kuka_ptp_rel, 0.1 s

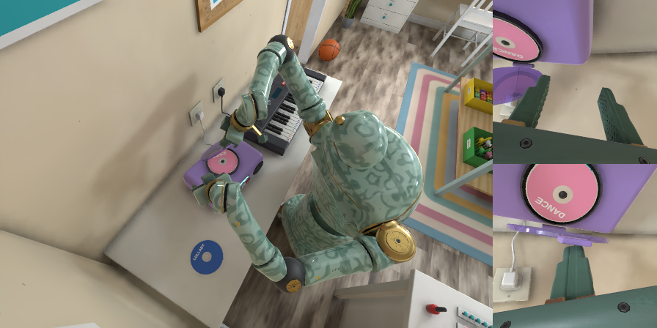R joints -8 142 59 112 141 -101 119, 547 -213 1005, 38 -19 -90, 44 90 0, 0. L joints 104 2 -46 78 105 -105 27, 641 -95 966, 23 -64 -74, 95 33 1, 55. Torso joints 101. Camera 643 257 1640, -20 -49 -85, -96 28 6

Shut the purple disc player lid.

R: PTP_REL {A1 -1.96, A2 0.73, A3 1.51, A4 3.04, A5 -1.77, A6 0.86, A7 4.11}
L: PTP_REL {A1 0.11, A2 0.05, A3 0.01, A4 0.11, A5 0.10, A6 -0.07, A7 0.13}
